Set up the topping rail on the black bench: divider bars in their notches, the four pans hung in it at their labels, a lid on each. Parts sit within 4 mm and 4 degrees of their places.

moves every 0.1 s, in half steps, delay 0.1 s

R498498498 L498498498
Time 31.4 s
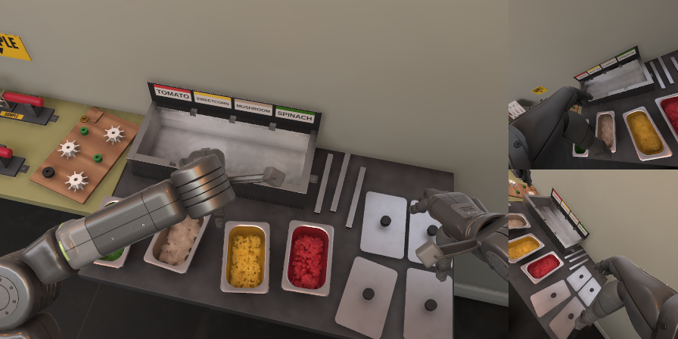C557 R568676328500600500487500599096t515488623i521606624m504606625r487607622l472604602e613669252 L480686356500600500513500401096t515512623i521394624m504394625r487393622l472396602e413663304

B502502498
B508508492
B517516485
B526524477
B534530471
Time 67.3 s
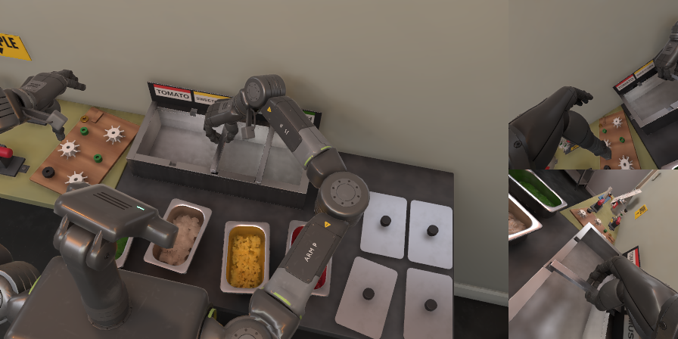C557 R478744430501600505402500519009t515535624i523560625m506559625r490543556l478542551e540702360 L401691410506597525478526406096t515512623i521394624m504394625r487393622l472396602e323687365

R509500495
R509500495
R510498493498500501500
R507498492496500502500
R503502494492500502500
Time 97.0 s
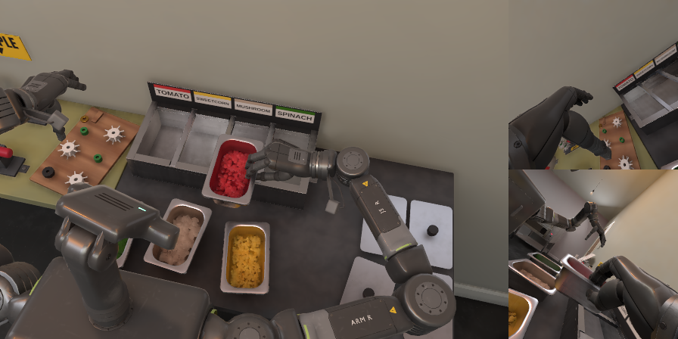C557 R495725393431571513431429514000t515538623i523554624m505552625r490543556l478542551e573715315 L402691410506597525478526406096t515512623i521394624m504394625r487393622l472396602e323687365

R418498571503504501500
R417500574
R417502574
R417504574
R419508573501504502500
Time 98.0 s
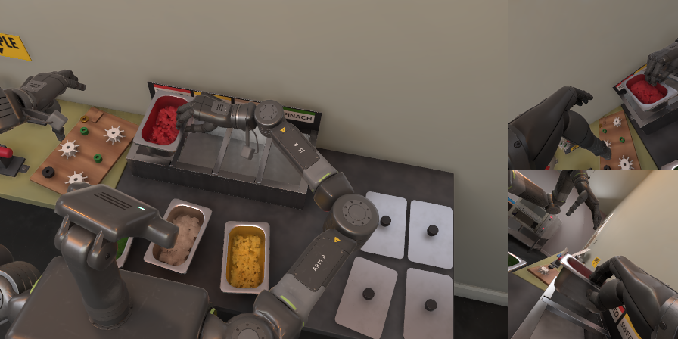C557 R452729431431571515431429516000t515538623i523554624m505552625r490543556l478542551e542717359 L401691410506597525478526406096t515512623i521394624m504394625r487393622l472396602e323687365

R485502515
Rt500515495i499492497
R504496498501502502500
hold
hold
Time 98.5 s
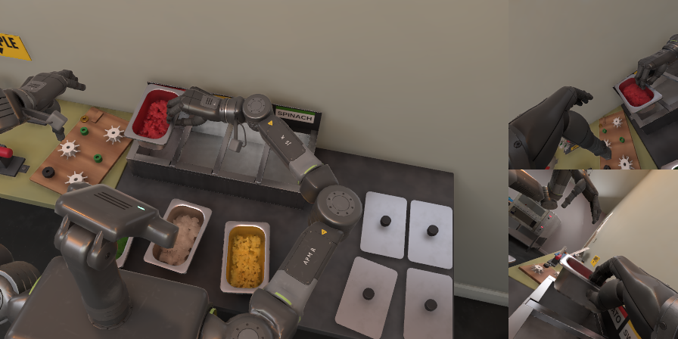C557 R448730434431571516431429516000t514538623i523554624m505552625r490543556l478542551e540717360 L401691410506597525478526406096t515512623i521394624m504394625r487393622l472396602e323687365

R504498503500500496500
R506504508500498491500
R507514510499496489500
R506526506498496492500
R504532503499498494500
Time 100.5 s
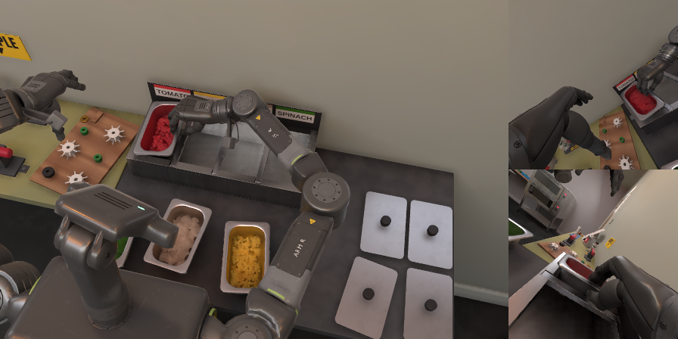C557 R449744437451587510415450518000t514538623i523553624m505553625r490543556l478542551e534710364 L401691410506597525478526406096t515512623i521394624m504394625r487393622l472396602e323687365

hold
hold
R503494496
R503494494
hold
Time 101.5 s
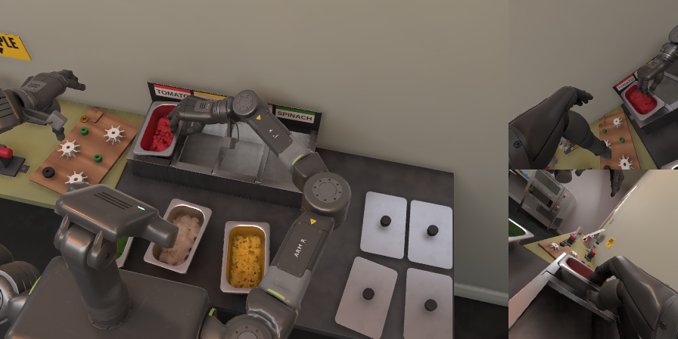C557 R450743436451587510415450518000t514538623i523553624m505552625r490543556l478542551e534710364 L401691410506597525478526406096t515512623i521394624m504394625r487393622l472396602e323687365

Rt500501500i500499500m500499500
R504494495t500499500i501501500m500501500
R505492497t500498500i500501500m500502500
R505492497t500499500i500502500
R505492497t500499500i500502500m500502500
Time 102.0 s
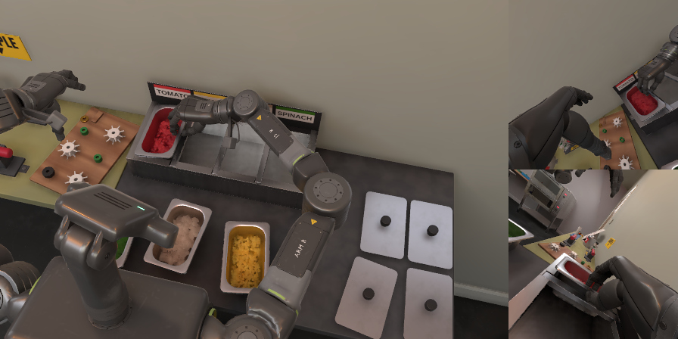C557 R450743436451587510415450518006t514534624i523556624m505555625r490543556l478542551e535710364 L401691410506597525478526406096t515512623i521394624m504394625r487393622l472396602e323687365

Rt500494499i500509500m500511499r500499502l500499501
R503494496t501486500i500514501m501518500r500498506l500499503
R503496496t501488500i500513501m501515500r500498504l500499503
R505494497t501493501i500508501r500497504l501498506
R505494497i500504500r500498504l500499504
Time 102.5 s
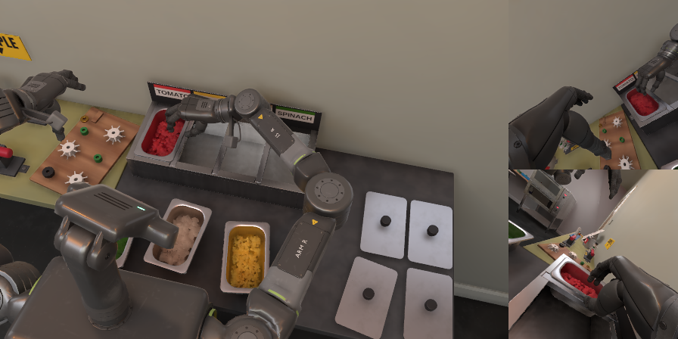C557 R451742436451587510415450518034t515521624i523570625m506572625r490541560l478540554e535709363 L401691410506597525478526406096t515512623i521394624m504394625r487393622l472396602e323687365

R505494497l500500503
R506488494l500500502
R511472494r500500502
R513458482
R514452458502498504500l501500501
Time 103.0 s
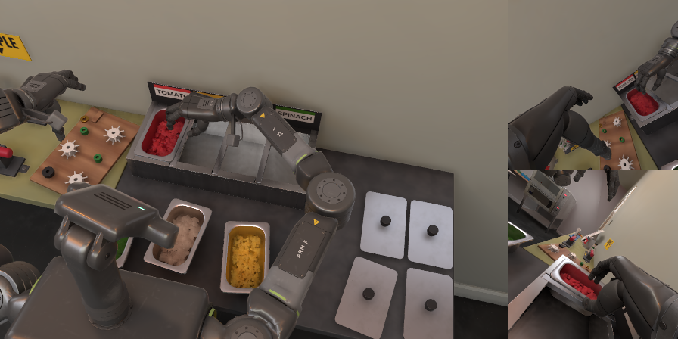C557 R452739435451587510415450518036t515521625i523572625m506573625r490539564l478539558e536708363 L401691410506597525478526406096t515512623i521394624m504394625r487393622l472396602e323687365

R514458429501496506500r500501501
R513474402501494511500
R512488387502492512500
R513494380502492512500
R511492381500492513500
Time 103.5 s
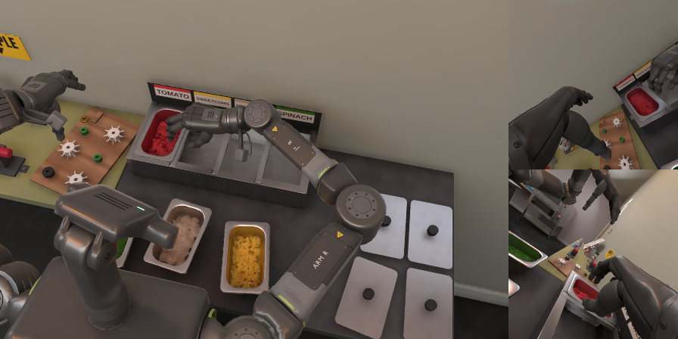C557 R455731414444583509418444514036t515521625i523572625m506573625r490540566l479539559e554707349 L401691410506597525478526406096t515512623i521394624m504394625r487393622l472396602e323687365

R509494382500492513500
R511494381500492513500
R510494379502490512500
R509494382502490512500
R509496386502492512500
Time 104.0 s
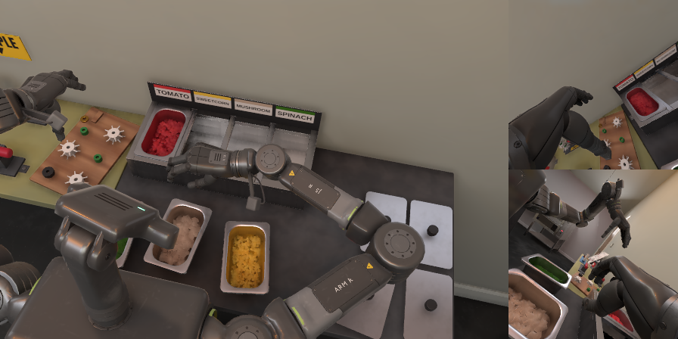C557 R457730384435576507424435507036t515521625i523572625m506573625r490540566l479539559e567712330 L401691410506597525478526406096t515512623i521394624m504394625r487393622l472396602e323687365

R509494402501494511500
R506496426500494509500
R503496455
R500498479
hold
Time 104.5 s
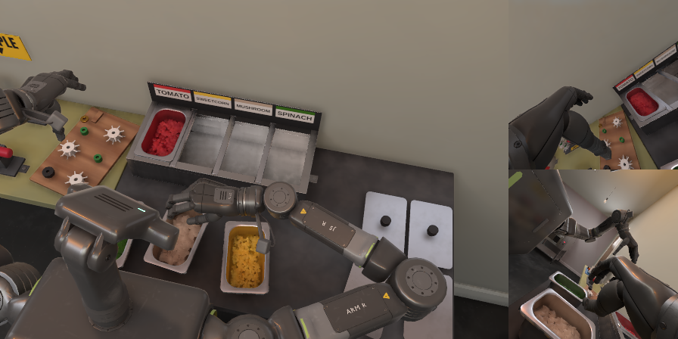C557 R459729366430571505429430504036t515521625i523572625m506573625r490540566l479539559e572715320 L401691410506597525478526406096t515512623i521394624m504394625r487393622l472396602e323687365

hold
hold
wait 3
R500500500
hold
hold
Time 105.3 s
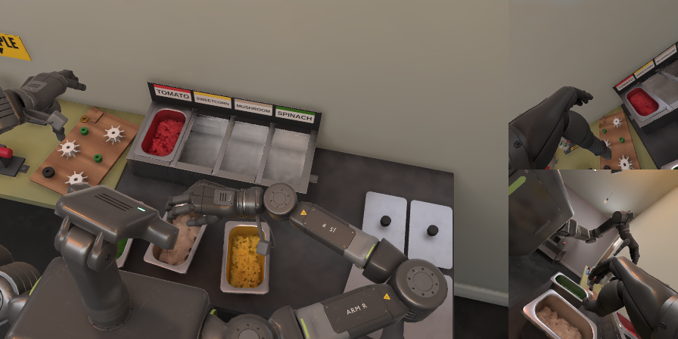C557 R459729365430571504429430504036t515521625i523572625m506573625r490540566l479539559e572715319 L401691410506597525478526406096t515512623i521394624m504394625r487393622l472396602e323687365

R501498497
hold
B500494500
B500481500
B500467500
B500455500
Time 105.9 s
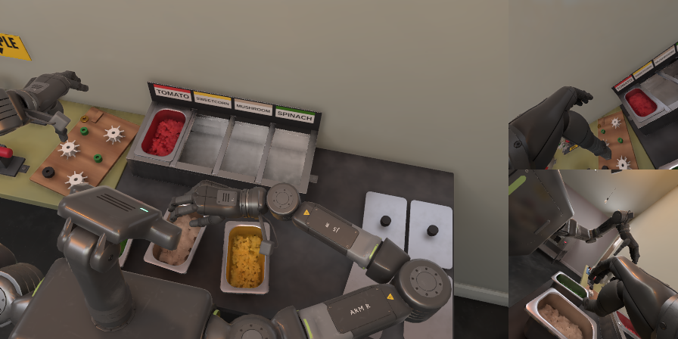C557 R464729364430571504429430504036t515521625i523572625m506573625r490540566l479539559e579715317 L407692408507597525478526406096t515512623i521394624m504394625r487393622l472396602e330687364

B500446499
B499440500
B499439500
B500443500
B500451499
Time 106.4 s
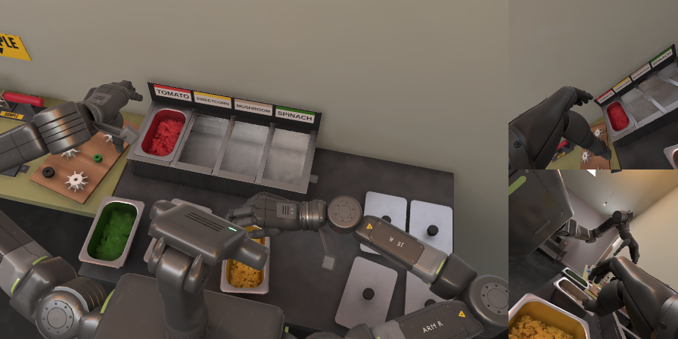C557 R493729357430571504429429504036t515521625i523572625m506573625r490540566l479539559e603715312 L436691401506597525477526406096t515512623i521394624m504394625r487393622l472396602e354687358

B500460500
B500473500
B500486500
hold
hold
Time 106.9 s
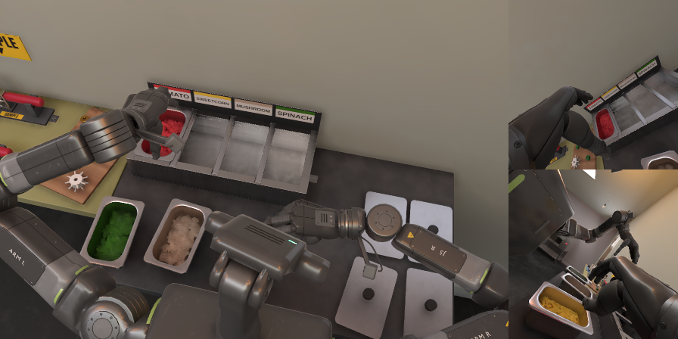C557 R509729353429571504429429504036t515521625i523572625m506573625r490540566l479539559e621715308 L452691398506597525477526406096t515512623i521394624m504394625r487393622l472396602e372688353

hold
hold
hold
hold
hold
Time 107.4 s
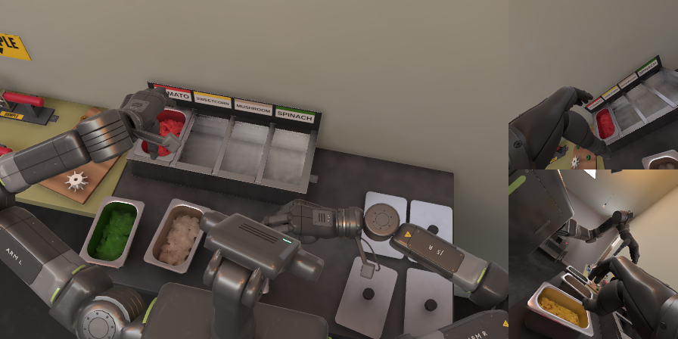C557 R508729353430571504429430504036t515521625i523572625m506573625r490540566l479539559e621715307 L451691398506597525477526406096t515512623i521394624m504394625r487393622l472396602e372687354

hold
R499512498
R496528497
R495548498500498500500
R495558498
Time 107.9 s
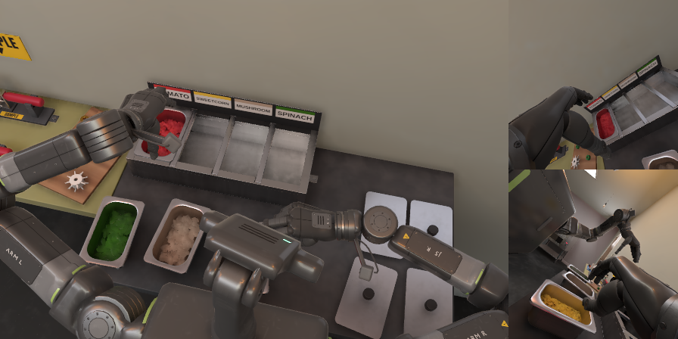C557 R507734353430571504429430504036t515521625i523572625m506573625r490540566l479539559e620717308 L451691398506597525477526406096t515512623i521394624m504394625r487393622l472396602e372687354

R495554498
R495538498500498500500
R496518497
R499506498500500500500
R501500497
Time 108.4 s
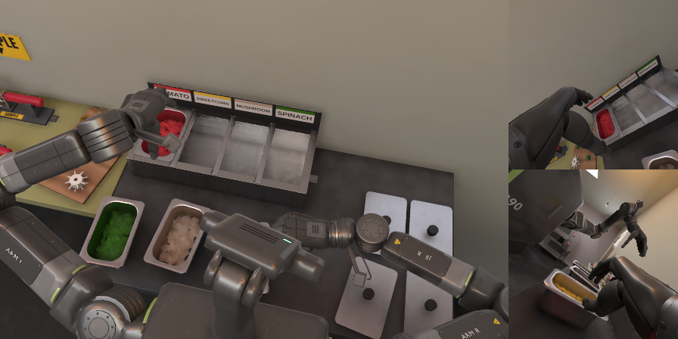C557 R506743353429571503429429503036t515521625i523572625m506573625r490540566l479539559e619722309 L451691398506597525477526406096t515512623i521394624m504394625r487393622l472396602e372687354

hold
hold
R501510497
R501524497
R499538498
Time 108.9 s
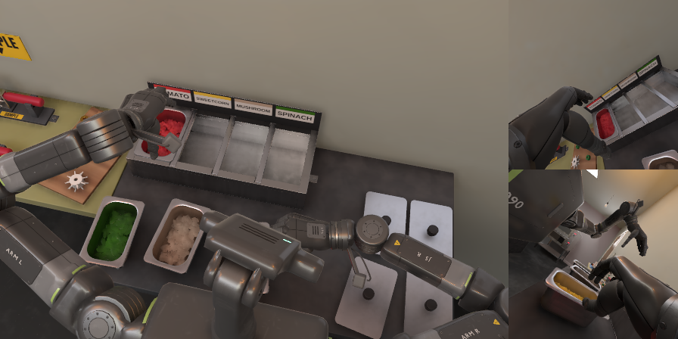C557 R507746353430571503429429503036t515521625i523572625m506573625r490540566l479539559e619723308 L451691398506597525477526406096t515512623i521394624m504394625r487393622l472396602e372687354

R497544499
R495544498
R490536498
R490524498
R493516499
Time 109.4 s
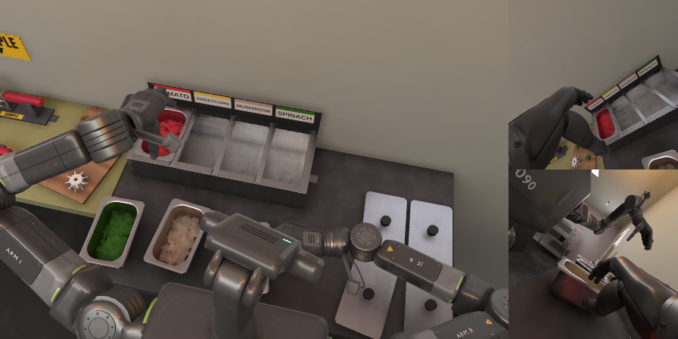C557 R505755353429571503429429503036t515521625i523572625m506573625r490540566l479539559e618729309 L451691398506597525477526406096t515512623i521394624m504394625r487393622l472396602e372687354

hold
hold
R501498497
hold
hold
Rt500506500i500495500m501495500
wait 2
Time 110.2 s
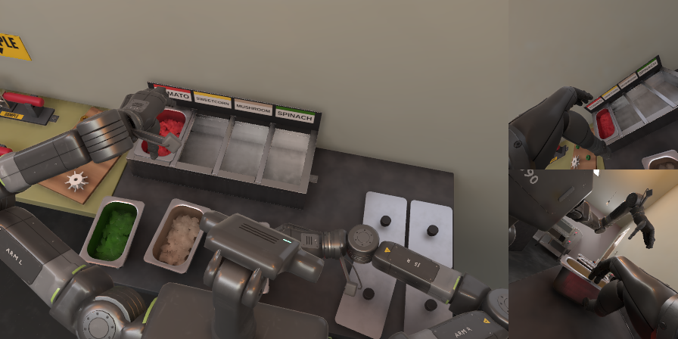C557 R504757353429571503429429503032t515524625i523570625m506570625r490540566l479539559e617730309 L451691398506597525477526406096t515512623i521394624m504394625r487393622l472396602e372687354

Rt500505500i500495500m500495500
Rt500505500i500495500m500495500
Rt500505500i500495500m500495500
Rt500505500i500495500m500495500
Rt500505500i500495500m500495500
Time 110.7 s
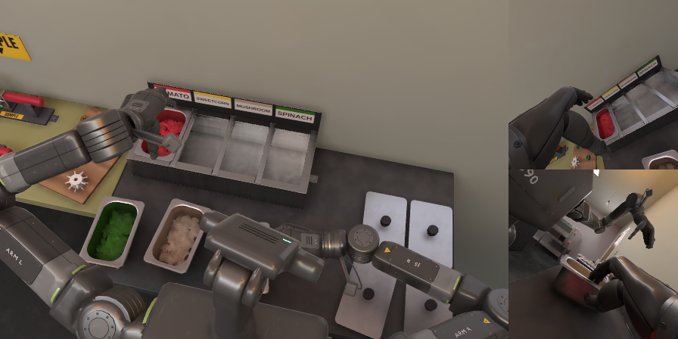C557 R504757353429571503429429503017t515531625i523563625m507563625r490540566l479539559e617730309 L451691398506597525477526406096t515512623i521394624m504394625r487393622l472396602e372687354

Rt500505500i500495500m500495500
Rt500505500i500495500m500495500
Rt500505500i500495500m500495500
Rt500500499i500499500m500495500
Rt500502499i500498499m500499499
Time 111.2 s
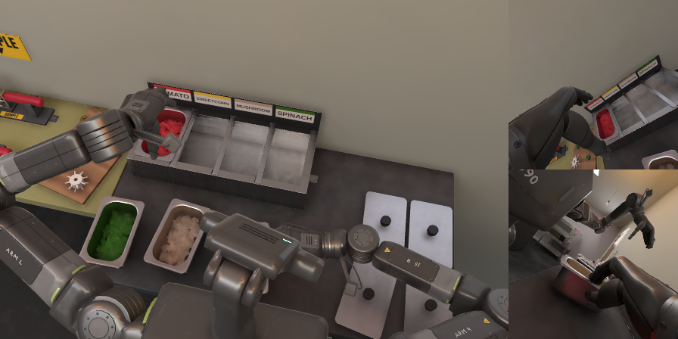C557 R504756353430571503429429503006t515536625i524558626m507557626r490540566l479539559e617730309 L451691398506597525477526406096t515512623i521394624m504394625r487393622l472396602e372687354

Rt501511497i499494498m499497498r500500499l500500499
Rt502519494i498491497m499494496r500500497l500500497
Rt502524491i498489496m499490495
Rt502521491i498488495r500500497
Rt502519492m499489494r500500497l501501498
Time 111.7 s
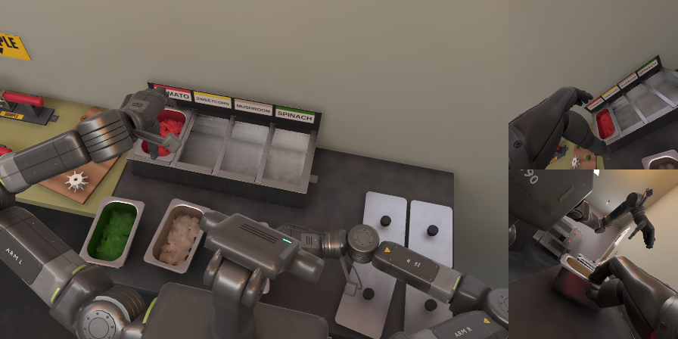C557 R505757353430571503429430503000t515541624i524555625m506556625r490540563l479539557e617729309 L451691398506597525477526406096t515512623i521394624m504394625r487393622l472396602e372687354

R499490498501500502500i498490496l501501498
R501480497r500500497l501501498
R501470497r500500497l500500498
R504464498
R503450501r500501498l500500498
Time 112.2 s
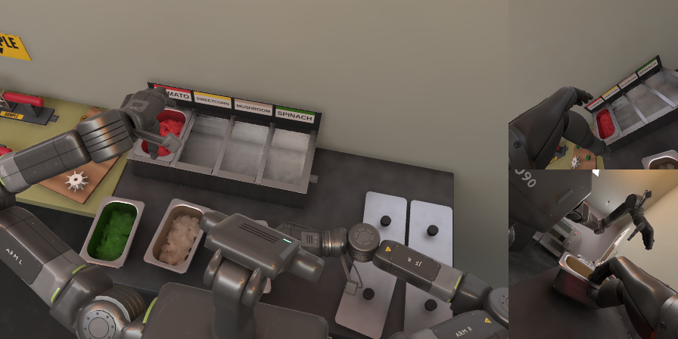C557 R504753353430571503429429503000t515541624i524555625m506556625r491540559l479540554e618727309 L451691398506597525477526406096t515512623i521394624m504394625r487393622l472396602e372687354

R503432505
R492428523501502502500
R476436552501504502500t503518493r499501499l500501499
R461448575499506503500
R454452588499508503500
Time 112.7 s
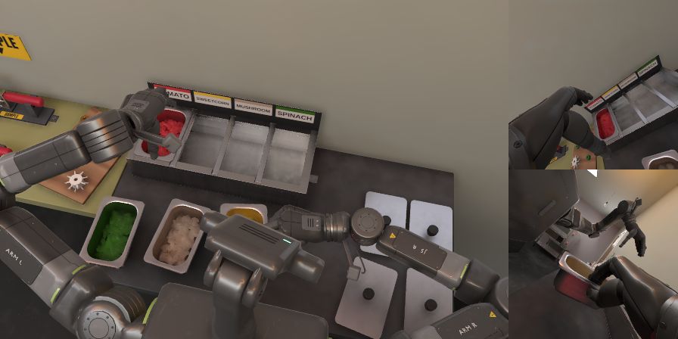C557 R503740358430571504429429504000t515541624i524555625m506556625r490541557l479541552e617721315 L451691398506597525477526406096t515512623i521394624m504394625r487393622l472396602e372687354

R451456590501508502500m499488494r500501499l500501499
R451456590503508501500
R453460591501508502500
R455466594500510500500
R460478599501510502500
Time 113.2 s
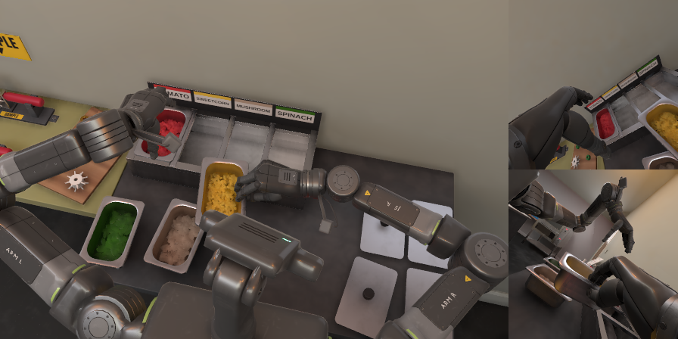C557 R489729384430571509430429509000t515540624i524555625m505555625r490542556l478542551e602713338 L451691398506597525477526406096t515512623i521394624m504394625r487393622l472396602e372687354

R464488601501508502500
R467498604501508502500
R470504605501508502500
R472508601501508502500
R474508596501508502500
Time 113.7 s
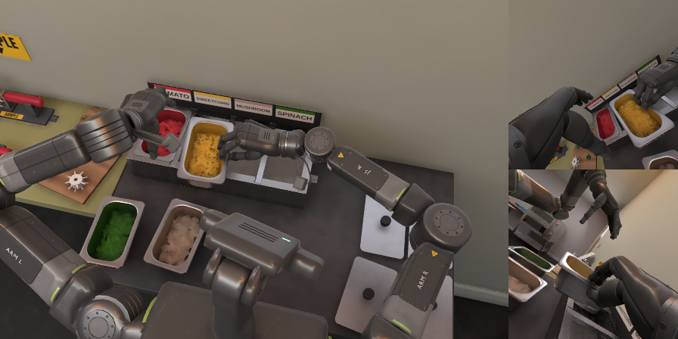C557 R480728411431571513431429514000t515540624i524554625m505555625r490542556l478542551e584714351 L450691398506597525478526406096t515512623i521394624m504394625r487393622l472396602e372687354

R479506579503508501500
R486504559
R493500533
R498498513501502502500
hold
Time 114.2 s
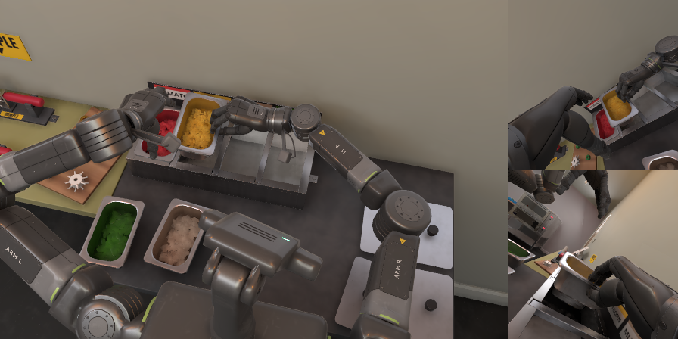C557 R475730428431571516431429516000t515540624i524554625m505555625r490542556l478542551e572716357 L450691398506597525478526406096t515512623i521394624m504394625r487393622l472396602e372687354

hold
hold
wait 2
R503494496
hold
hold
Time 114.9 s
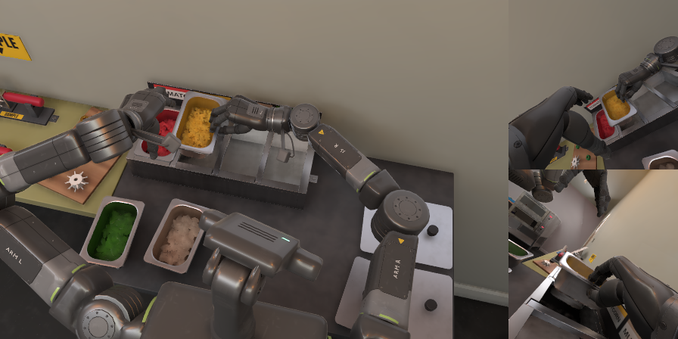C557 R476730428431571516431429516000t515540624i524554625m505555625r490542556l478542551e572716357 L450691398506597525477526406096t515512623i521394624m504394625r487393622l472396602e372687354

hold
R503496501500502496500t504518493i497490496m500488493r500501499
R504498503497502490500
R505498504497504486500
R506502506496504484500
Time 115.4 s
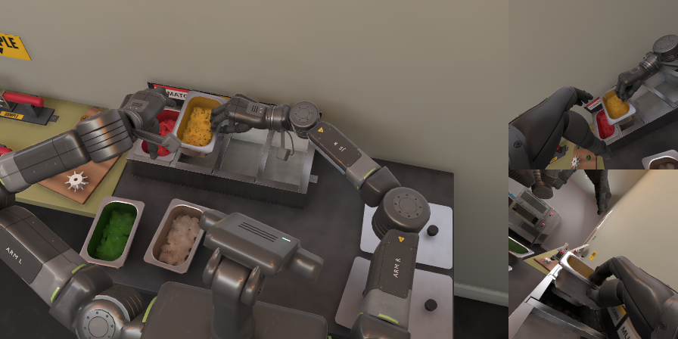C557 R476730428436575516427434518000t515540624i523555625m506554625r490543555l478542551e572712357 L450691398506597525477526406096t515512623i521394624m504394625r487393622l472396602e372687354

R506512506497504486500
R504524503498502492500
R502532499499500494500
R503534496499500494500
R501526497498500492500
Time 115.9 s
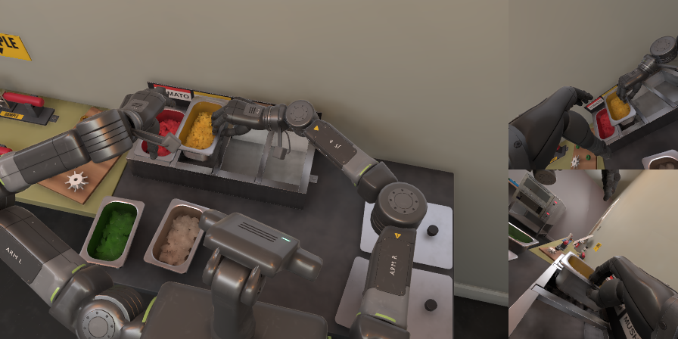C557 R477737430443581515422441521000t515540624i523555625m506554625r490543555l478542551e570710358 L451691398506597525477526406096t515512623i521394624m504394625r487393622l472396602e372687354

R501516497498500492500
R501510497499500489500
R502506499499502489500
R499504498497500490500
R499502498498500492500t502518493
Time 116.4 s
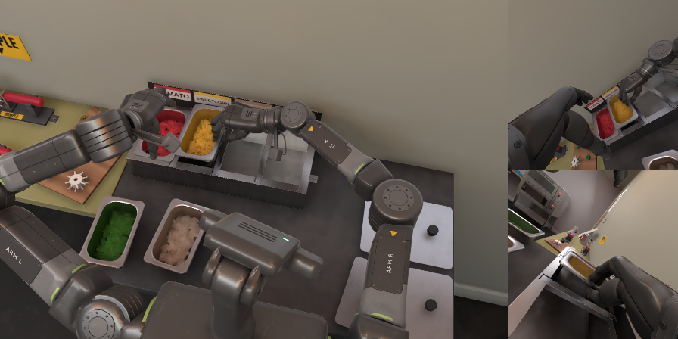C557 R477742430451586513417449523000t515540624i523555625m506554625r490543555l478542551e567707359 L450691398506597525477526406096t515512623i521394624m504394625r487393622l472396602e372687354

R498500496498500492500
R501498497499500494500
R501500497499500494500
R501500497499500494500
hold
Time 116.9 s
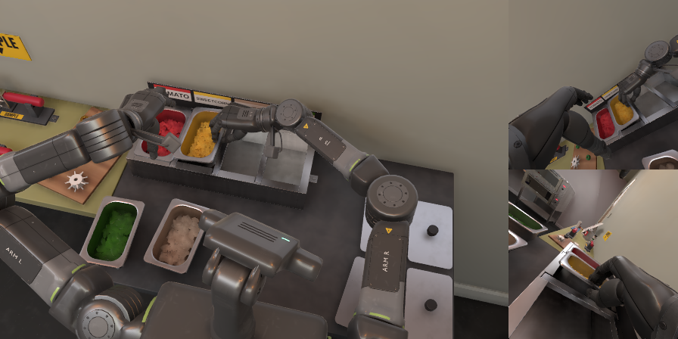C557 R477743430457589512414455523000t515540624i523555625m506554625r490543555l478542551e565705359 L450691398506597525478526406096t515512623i521394624m504394625r487393622l472396602e372687354

hold
hold
Rt501514495i499493497m500491495
Rt500505498i500497499m500497498
R504494498t500499500i500501500m500501500
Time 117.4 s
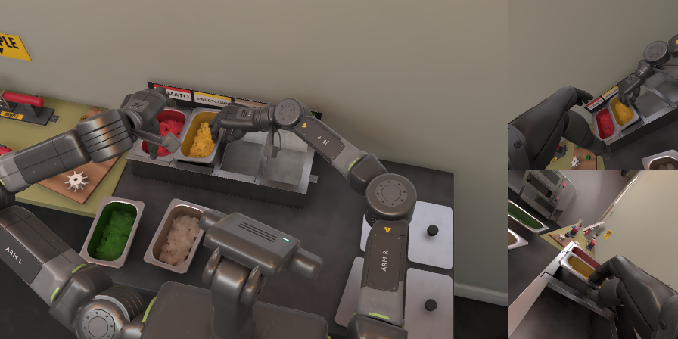C557 R476743430458590512413456523000t515540624i523555625m507555625r490543555l478542551e565704359 L451691398506597525477526406096t515512623i521394624m504394625r487393622l472396602e372687354

R505492497t500499500i500501500
R507490496t500499500i499502500m499501500
Rt500499500i500502500m500502500
R504492495t500495499i500505499m500505499r500499501l500499501
R504492495t501489499i500512500m500511499r500499502l500500503
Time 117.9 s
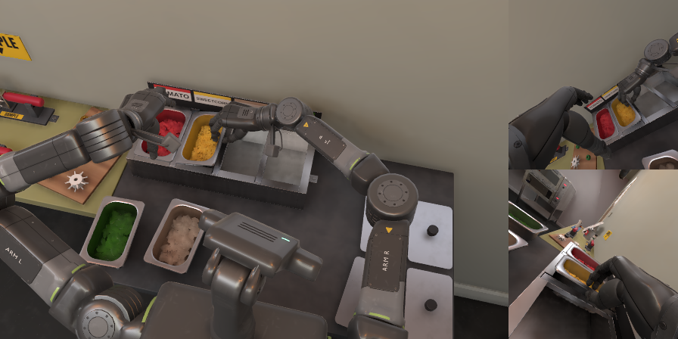C557 R477742430457590512413456523010t514534625i523559625m506559626r490543556l478542551e565704359 L451691398506597525477526406096t515512623i521394624m504394625r487393622l472396602e372687354

Rt501484498i500514500m500515499r500499505l500499504
R504496498t501488500m500511500r500499504l501498506
R505496497t500495500m500505500r500499507
R505492497t500500501l500499502
R509478495r500499505l500500502
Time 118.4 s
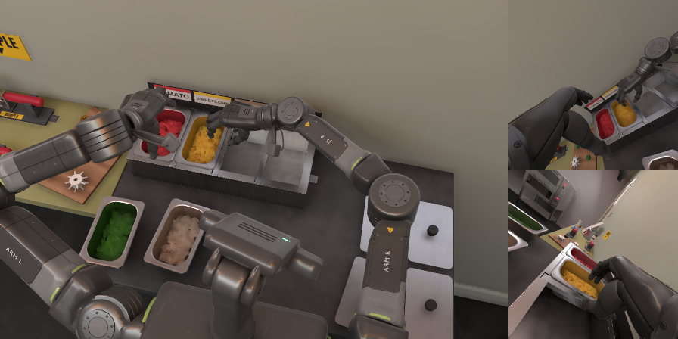C557 R478741429457590512413456523037t515521624i523572625m506573625r490541563l479540557e566703359 L450691398506597525477526406096t515512623i521394624m504394625r487393622l472396602e372687354

R510466490r500500502
R508460468501500502500
R501466443501502506500
R491484416504502512500l500499501
R484504398506502515500
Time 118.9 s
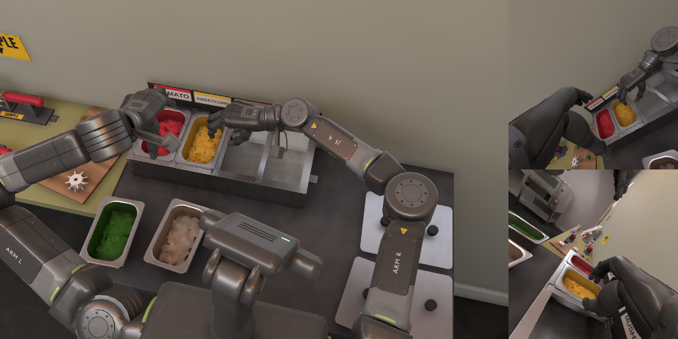C557 R478734420454588514415452524036t515521624i523572625m506572625r490541566l478540559e576697355 L450691398506597525477526406096t515512623i521394624m504394625r487393622l472396602e372687354

R481516388504502516500
R480516386504502516500l501500500
R478518383504502516500
R476516383504502516500
R477518385504502516500
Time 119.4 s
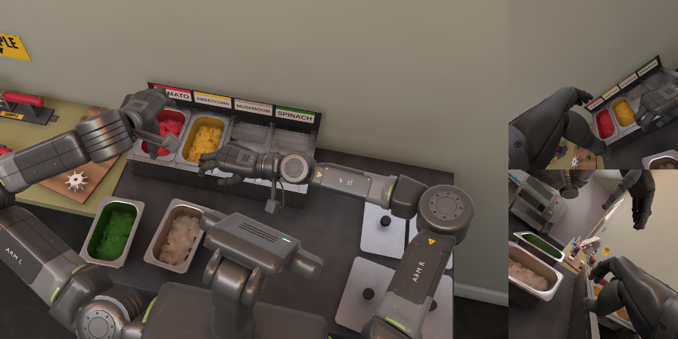C557 R473738394444581518423441523036t515521624i523572625m506572625r490541566l479539559e587697349 L450691398506597525477526406096t515512623i521394624m504394625r487393622l472396602e372687354

R479518389504502516500
R480518391503502514500e505508497
R482514399503502514500e499506503
R484510420504502512500e492508506
R490508444502502508500e497514506
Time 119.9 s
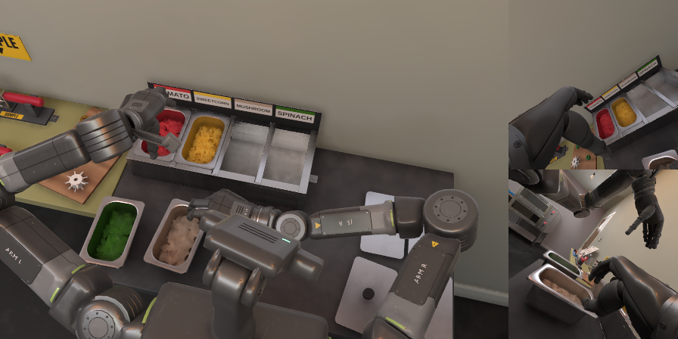C557 R467742366434572523432430523036t515521624i523572625m506572625r490541566l479539559e589700347 L450691398506597525477526406096t515512623i521394624m504394625r487393622l472396602e372687354

R495502473
hold
hold
hold
R502510499
R502524499500498500500
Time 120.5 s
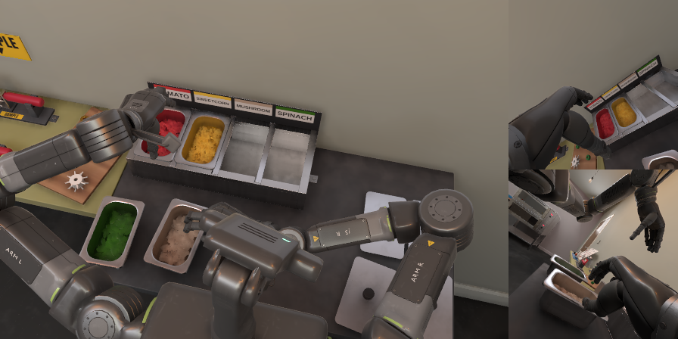C557 R466743363433571523433429523036t515521624i523572625m506572625r490541566l479539559e589701348 L450691398506597525477526406096t515512623i521394624m504394625r487393622l472396602e372687354

R502540499
R499546498
R496544500
R491534500e489534506
R492524502e489522506
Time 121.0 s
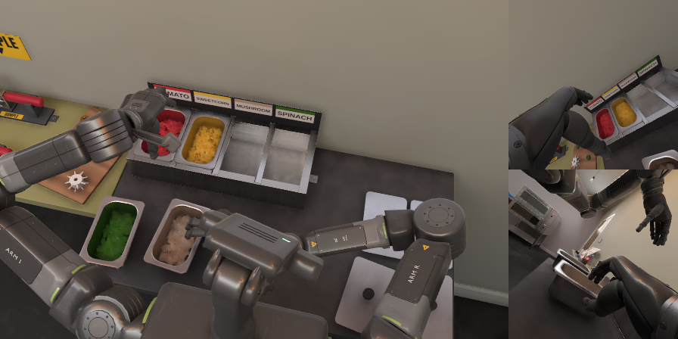C557 R466752363433571522433429522036t515521624i523572625m506572625r490541566l479539559e589711348 L451691398506597525477526406096t515512623i521394624m504394625r487393622l472396602e372687354

R496516500e493516504
R500508500e498510501
Re500504500
hold
hold
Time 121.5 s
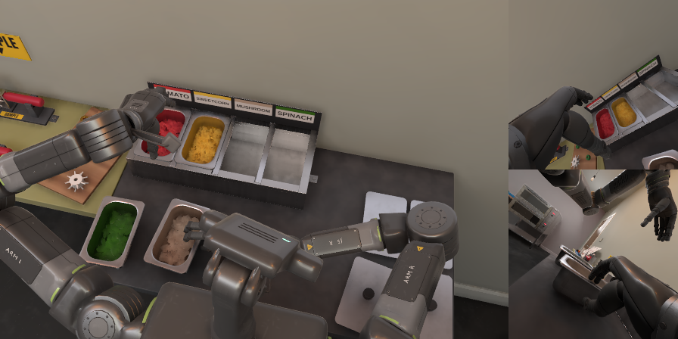C557 R464757364433571522433429522036t515521624i523572625m506572625r490541566l479539559e587715349 L451691398506597525477526406096t515512623i521394624m504394625r487393622l472396602e372687354

R501498497t500505500i501496500m500496500
hold
Rt500505500i500496500m500496500
Rt500504500i500496500m500496500
Rt500504500i500496500m500496500
Rt500504500i500496500m500496500
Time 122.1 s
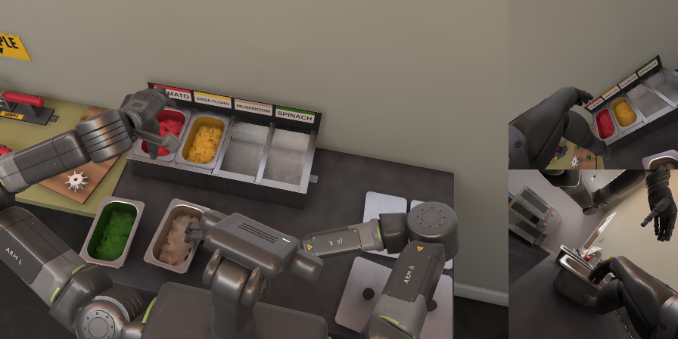C557 R464757364433571522433429523026t515527624i524568625m506568625r490541566l479539559e587715349 L450691398506597525477526406096t515512623i521394624m504394625r487393622l472396602e372687354

Rt500504500i500496500m500496500
Rt499504500i500496500m500496500
Rt499504500i500496500m500496500
Rt500504500i500496500m500496500
Rt500504500i500495500m500496500
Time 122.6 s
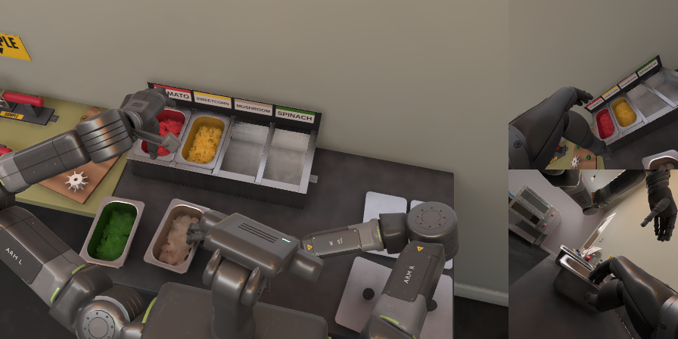C557 R464757364433571522433429523014t515533624i524562625m506561625r490541566l479539559e587715349 L450691398506597525477526406096t515512623i521394624m504394625r487393622l472396602e372687354

Rt500505500i500495500m500496500
Rt500505500i500495500m500496500
Rt500500499i499500500m500496500
Rt500499499m500495500
Rt501509497i499495498m500498498
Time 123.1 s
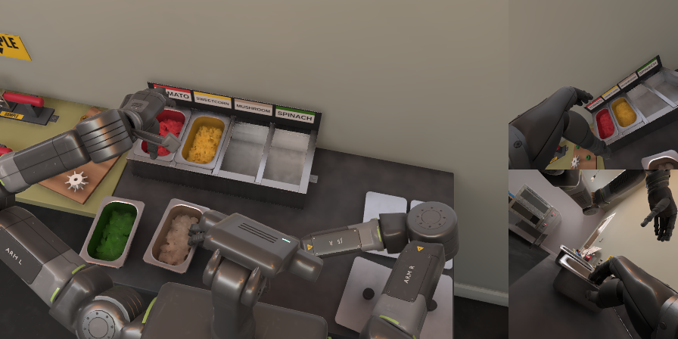C557 R464756364433571522433429523006t515536625i524558626m506556625r490541566l479539559e587715349 L450691398506597525477526406096t515512623i521394624m504394625r487393622l472396602e372687354

Rt502518494i499491497m500495496r500500497l500500498
Rt503524491i498488496m500493495
Rt502521492m499491495l501500497
Rt502518493r500500497
R501490497m499490495l501501497
